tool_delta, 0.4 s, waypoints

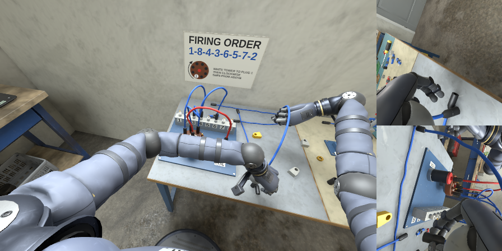R 401 458 463, -32 63 71, -84 15 -51, 10, tips 15 31 124, 24 55 126, 6 56 125, -10 43 56, -22 42 51. L 267 569 214, 5 94 34, -82 -15 55, 50, tips 15 -14 124, 24 -79 125, 6 -80 125, -10 -40 66, -21 -39 60. Base. Camera 638, 0 74 67, 100 0 0

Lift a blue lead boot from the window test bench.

R500500500500500500490t502519494i497489496m500492496r500500500l500500500 L499491540501498499487t499494500i500507500m500507500r500500500l500500500 B500500500
